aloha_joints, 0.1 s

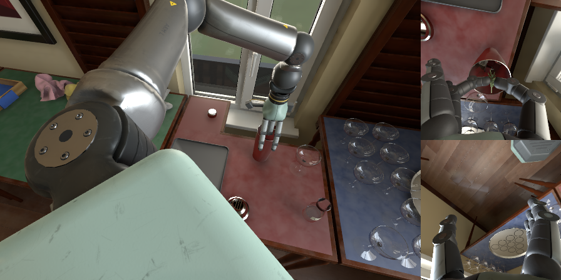R joints -11 122 -1 102 -70 28 20, 424 -541 1082, 0 0 -100, 0 100 0, 126, tips 0 -75 145, 23 74 147, 0 74 147, -23 74 147. L joints 102 44 -118 93 -71 8 1, 553 297 924, -1 0 -100, 74 68 -1, 5, tips 0 14 128, 23 -91 139, 0 -8 131, -23 -82 143. Torso joints 766. Base. Head 52 53. Camera 100 57 1484, 37 47 -80, 79 -62 0
[1.788, 0.773, -2.057, 1.632, -1.232, 0.139, 0.018, 0.04, 0.000, 0.014, 0.128, 0.023, -0.091, 0.139, 0.000, -0.008, 0.131, -0.023, -0.082, 0.143, -0.188, 2.130, -0.010, 1.788, -1.220, 0.486, 0.357, 1.00, 0.000, -0.075, 0.145, 0.023, 0.074, 0.147, 0.000, 0.074, 0.147, -0.023, 0.074, 0.147, 0.766, 0.000, 0.000, 0.000, 0.905, 0.929]

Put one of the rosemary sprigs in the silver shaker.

[1.794, 0.774, -2.055, 1.633, -1.239, 0.143, 0.017, 0.05, 0.000, 0.014, 0.128, 0.023, -0.091, 0.139, 0.000, -0.010, 0.131, -0.023, -0.082, 0.143, -0.188, 2.130, -0.010, 1.788, -1.220, 0.486, 0.357, 1.00, 0.000, -0.075, 0.145, 0.023, 0.074, 0.147, 0.000, 0.074, 0.147, -0.023, 0.074, 0.147, 0.766, 0.000, 0.000, 0.000, 0.905, 0.929]
